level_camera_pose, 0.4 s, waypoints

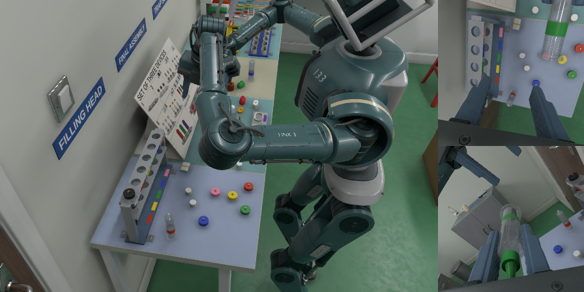R -6 657 941, -16 14 -98, -87 44 21, 25. L -62 604 836, -21 97 9, 94 23 -27, 47. Base. Camera 991, 0 69 73, 100 0 0
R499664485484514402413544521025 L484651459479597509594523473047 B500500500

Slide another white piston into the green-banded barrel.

R501662509486548413430557543015 L476669454485599506589516458037
